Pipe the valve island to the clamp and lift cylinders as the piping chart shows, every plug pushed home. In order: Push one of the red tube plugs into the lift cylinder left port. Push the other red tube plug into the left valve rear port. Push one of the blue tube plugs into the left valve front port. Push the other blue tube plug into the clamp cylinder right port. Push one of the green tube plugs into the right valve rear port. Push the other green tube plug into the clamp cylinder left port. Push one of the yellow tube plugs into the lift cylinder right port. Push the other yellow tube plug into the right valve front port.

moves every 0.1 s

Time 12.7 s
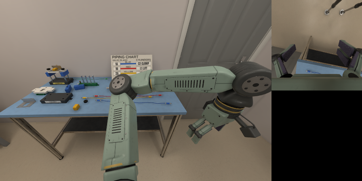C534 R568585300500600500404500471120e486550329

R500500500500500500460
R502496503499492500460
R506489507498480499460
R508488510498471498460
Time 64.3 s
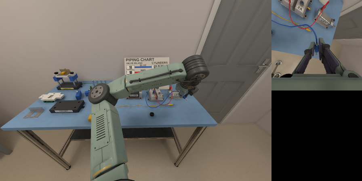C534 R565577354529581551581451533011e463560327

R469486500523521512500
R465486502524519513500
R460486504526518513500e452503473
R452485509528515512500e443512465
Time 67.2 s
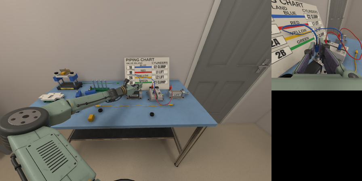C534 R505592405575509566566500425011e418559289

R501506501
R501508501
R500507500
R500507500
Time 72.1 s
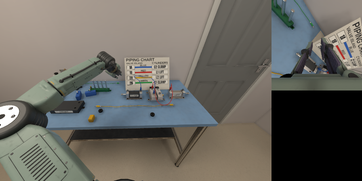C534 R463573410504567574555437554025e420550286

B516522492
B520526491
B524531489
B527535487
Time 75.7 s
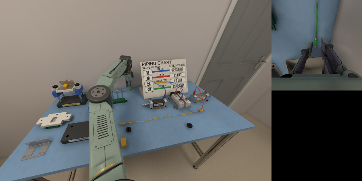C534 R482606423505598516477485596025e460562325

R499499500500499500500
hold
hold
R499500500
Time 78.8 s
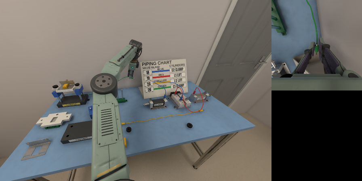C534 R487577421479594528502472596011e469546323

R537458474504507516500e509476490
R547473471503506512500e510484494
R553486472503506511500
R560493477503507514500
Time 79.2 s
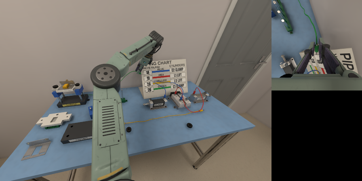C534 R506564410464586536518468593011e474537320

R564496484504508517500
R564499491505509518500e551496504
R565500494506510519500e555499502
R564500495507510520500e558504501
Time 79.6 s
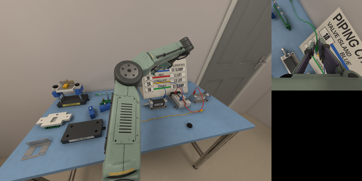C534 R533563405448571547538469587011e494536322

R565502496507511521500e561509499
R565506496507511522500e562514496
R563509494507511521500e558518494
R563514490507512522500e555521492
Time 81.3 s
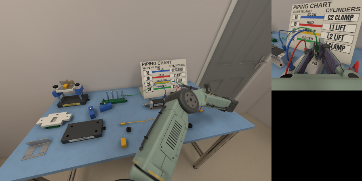C534 R589591392441509580581500559011e543559317

R500504500
R500507501
R501508501
R501506500
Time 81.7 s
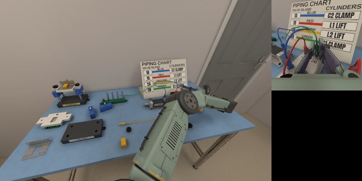C534 R589593392441509580581500559011e543561317

R500506500
R499507500
hold
hold
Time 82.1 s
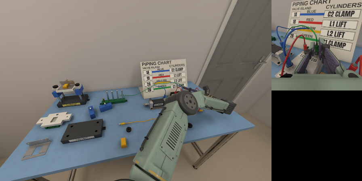C534 R589595392441508580581499559011e543562317

hold
R500506500
R500510500
R500514500
R499514500
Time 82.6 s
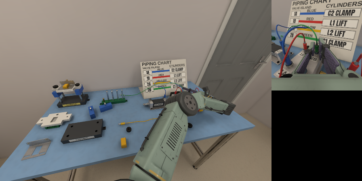C534 R589596393441508580581499559011e544564317

R499514500
hold
R500506501
R500502501
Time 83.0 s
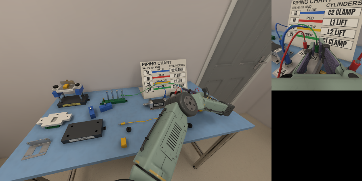C534 R589597393441507581581499559011e544564318

R500500501
R499499500
hold
hold
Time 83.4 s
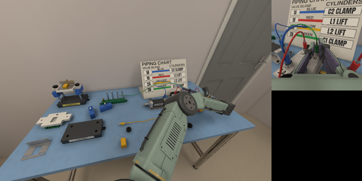C534 R589597392441509580581500559011e543563317

R500499500499500500514
Re502496498
hold
hold
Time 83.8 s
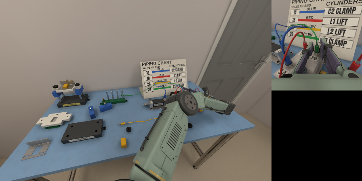C534 R589597392441510580581500559025e544562317

hold
hold
R515490479500502501500
R528479461500505501500
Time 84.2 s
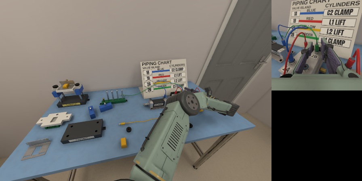C534 R593594387443509582582501557025e544561316

R524460461500509499500
R508449477501513498500e477452497
R494452492501518498500e458448504
R488464500500522499500e443461513
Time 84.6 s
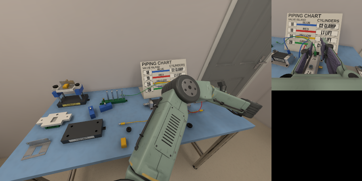C534 R596576379462509592593498538025e536545315

R482472506500527498500e424474521
R479476509501531497500e410487523
R474480510502532497500e402500520
R471483510503532498500e396514514
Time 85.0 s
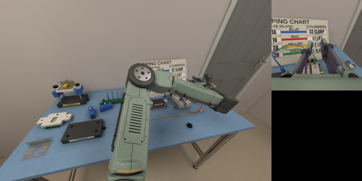C534 R587567382506509599600495495025e501538323

R465486511504530498500e393523505
R460487512506528499500e400515488
R456490513507525501500
R456494511507522504500
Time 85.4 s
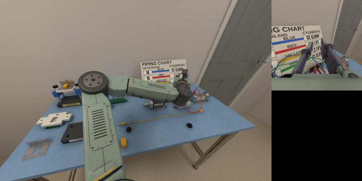C534 R570562386542502591591497458025e461544320

R455497512507520506500
R456497512508518508500
R455498512509517510500
R455500511509515513500
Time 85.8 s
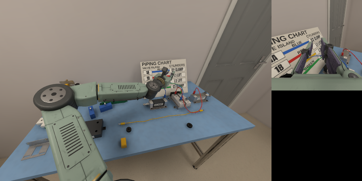C534 R552561391563499577577514437025e435549305

R454502512509514517500
R454502512510514520500
R452502513509513524500
R450504513509512528500
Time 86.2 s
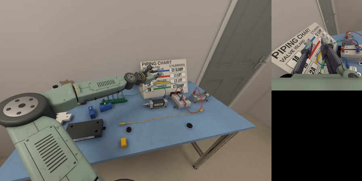C534 R532562396575512565554544429025e424549292

R451505512507510530500
R454506512505509531500
R455507512502507532500e511473492
R456508511500505533500e512480498
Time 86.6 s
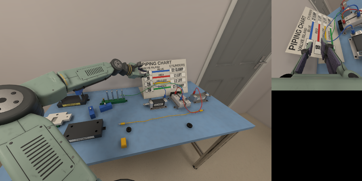C534 R514564400573538558524565428025e426538286

R456509511498503533500e513484503
R459510510496501532500e514488509
R461512509493500531500e516492514
R461515509490498531500e519496520
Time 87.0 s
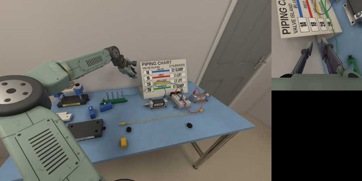C534 R494569405545573551487562422025e431534289

R462521508487496530500e522500527
R463525507483494529500e526506534
R468529506479492526500e531514542
R473532504476491523500e536523547
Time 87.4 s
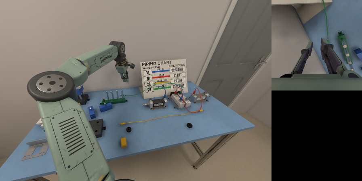C534 R478580407508595530476531408025e441537303

R481538502476490517500e538531547
R487545500477490513500e538533541
R493556499484493507500
R498559499491496503500
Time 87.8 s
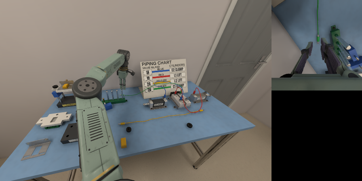C534 R472600407492600503485501401025e453549318

R500540500
R502516501
R502501500
hold
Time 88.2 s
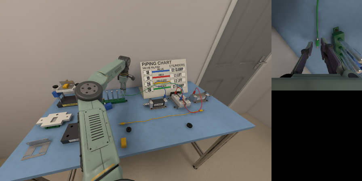C534 R472607407491600501485500401025e453554320

hold
hold
R501507498500499499492
R501514497500498499500
R500519498
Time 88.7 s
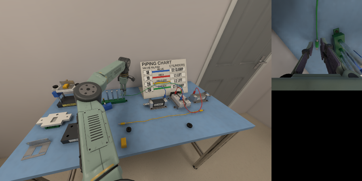C534 R473609406492600501487500401019e451555320

R500517500
R500513500
R501509500
R501505500
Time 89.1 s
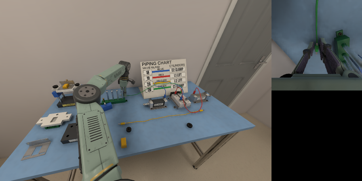C534 R473615406492600501487500401017e450558320

R500502500
R500501500500500500482
hold
hold
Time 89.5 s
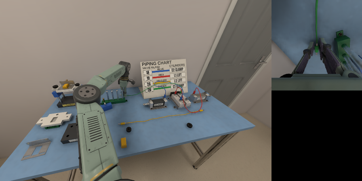C534 R473616406492600501487500401014e450558320

hold
hold
hold
hold
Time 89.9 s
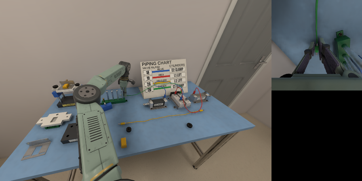C534 R473616406492600501487500401011e450558320

hold
hold
hold
R499477506502496491500
R500455512505492481500
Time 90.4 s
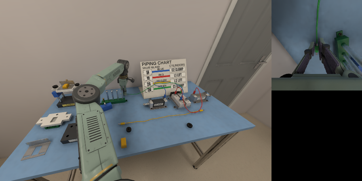C534 R473610408500600503491503400011e450557319

R508449510507489475500
R522458504509488472500
R536467496509488472500
R546471488508488472500
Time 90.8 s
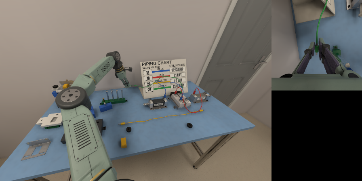C534 R484593408536592518512515402011e441556313

R552474482508488472500
R553478478508488471500
R547482475508488471500
R539486473508488471500e464528465
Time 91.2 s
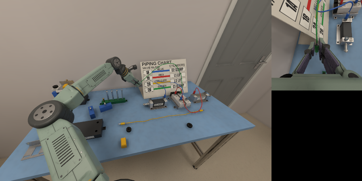C534 R502585401560572534532517407011e426563302

R530490470509488470500e464534460
R521494468509488471500
R513498467508489472500
R508501466508490473500
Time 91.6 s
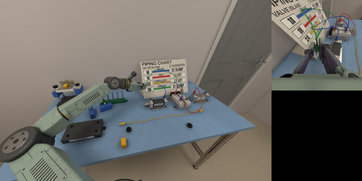C534 R512582387575534556557509418011e413577284

R505502467507491476500
R505502468506492480500
R507503472504495487500
R510507479502498493500e502440488
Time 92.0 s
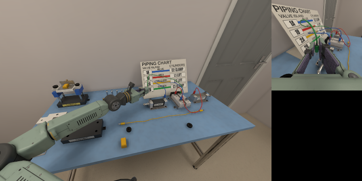C534 R514583375575512565566501425011e407575269

R519518493e516433513
R524526505e523448531
R517519507
R506507503500499500500
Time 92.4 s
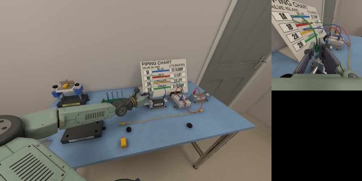C534 R522591375575509566566499425011e413555276

hold
R500500500500500500500
hold
hold
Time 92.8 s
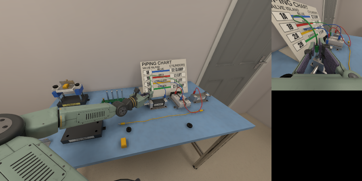C534 R522591375575509566566499425011e414554277

hold
hold
R501503499
R502506499
R502508499
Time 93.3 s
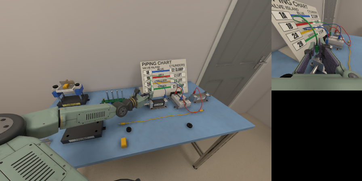C534 R522593375575509566566499425011e414554278

R501507500
R500506500
R500506500
R500504500
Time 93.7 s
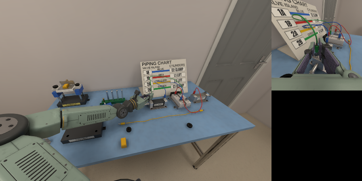C534 R522595375575509566566499425011e414556279

R500503500
hold
hold
R500506500
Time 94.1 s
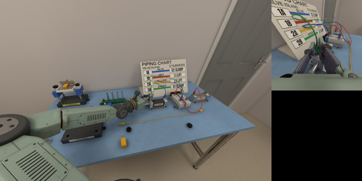C534 R522595375575508566566500425011e414556279

R500510500
R500513500
R500514500
R500513500
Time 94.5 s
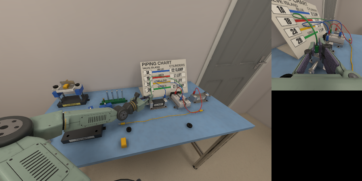C534 R522598375575507566566500425011e413559280

hold
R500505500
R500502500
R500500500
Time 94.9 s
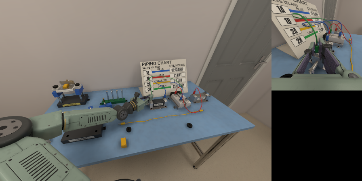C534 R522598375575508566566499425011e413559279

R500499500
R500498500
hold
hold
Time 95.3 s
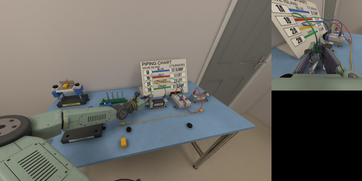C534 R522598375575509566566499425011e414558279

R500498500501500500514
hold
R500500500500500500500
R500501500e502495501
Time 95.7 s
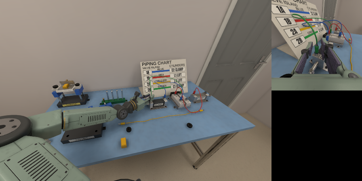C534 R522598375575509566566500425025e414558279

Re502496501
hold
hold
hold
R481491485500498499500
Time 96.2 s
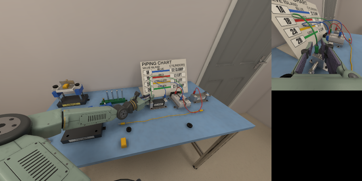C534 R522597375575509566566500425025e414556279

R465479472498496498500
R471462471494493492500
R491452481490491484500e502469465
R511454491486492478500e506478489
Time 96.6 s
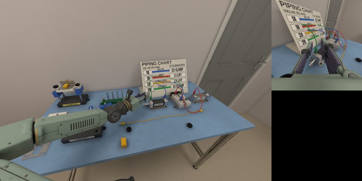C534 R513584365569506572572486432025e410549260

R521458497484494473500e505490506
R531466502482496472500e507495523
R538474506481497474500e510501536
R541481507480498476500e511506542
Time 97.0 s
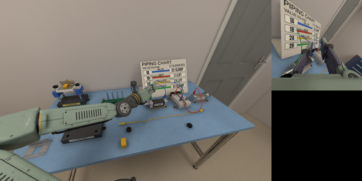C534 R525569365565500576563444446025e414546268

R539487506479498478500e514504541
R537492504479497481500e517501539
R537495503478497483500e519501538
R537497503478496484500e523502540
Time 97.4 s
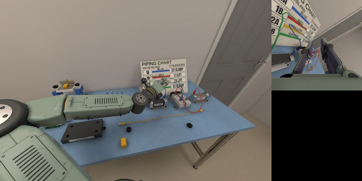C534 R541565367562505578543415471025e421547285

R538498503477496486500e525503540
R539499501476495488500e529504541
R539499501475494490500e533506542
R540501500474494491500e538506541
